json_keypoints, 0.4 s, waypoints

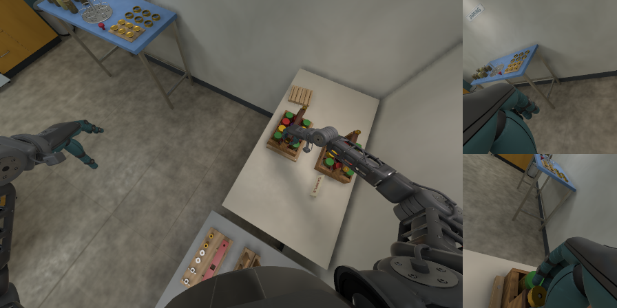R 512 -380 952, 0 0 -100, 90 44 0, 30, tips 15 24 125, 23 69 125, 7 69 125, -10 40 66. L 461 363 1290, 0 0 -100, -100 0 0, 96, tips 15 12 123, 21 -106 124, 4 -106 125, -13 -107 122. Base. Camera 213 -10 1722, 33 -6 -94, -18 -98 0
{"right": {"points": [511.6, -380.1, 1071.7, 489.7, -390.9, 951.6, 534.3, -369.1, 951.7], "thumb": [15.0, 24.3, 124.5], "index": [23.3, 68.5, 125.1], "middle": [6.6, 69.2, 124.8], "ring": [-9.8, 40.3, 66.0]}, "left": {"points": [460.6, 363.2, 1409.8, 402.5, 363.1, 1289.8, 518.5, 363.1, 1289.8], "thumb": [15.1, 12.0, 123.1], "index": [21.1, -105.7, 124.2], "middle": [4.0, -106.2, 125.3], "ring": [-12.5, -106.9, 121.5]}, "base": [0.0, 0.0, 0.000]}

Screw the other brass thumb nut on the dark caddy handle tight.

{"right": {"points": [512.4, -381.2, 1071.8, 499.2, -401.1, 951.6, 527.4, -360.3, 952.0], "thumb": [15.0, 23.7, 123.8], "index": [23.4, 69.0, 125.1], "middle": [6.7, 68.8, 124.8], "ring": [-9.8, 39.8, 65.6]}, "left": {"points": [460.7, 363.3, 1410.0, 402.7, 363.3, 1290.0, 518.7, 363.3, 1290.0]}}
